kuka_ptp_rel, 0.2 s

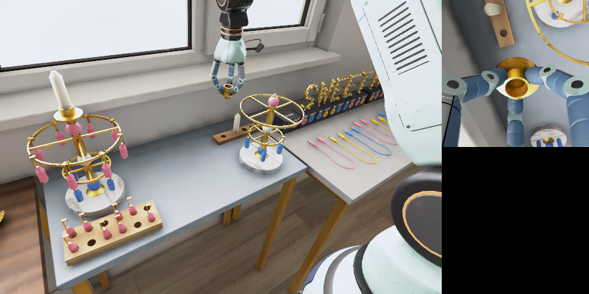R joints 6 31 79 -3 59 -140, 567 -71 241, 4 -6 -100, -71 70 -7, 23, tips 0 -18 146, 18 10 146, -17 10 146. Torso joints 270. Base. Camera -16 363 574, 63 -46 -62, -54 -84 7

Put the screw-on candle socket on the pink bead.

PTP_REL {A1 2.56, A2 -7.15, A3 6.83, A4 0.67, A5 -1.02, A6 -3.04}
GRIP(8.8)
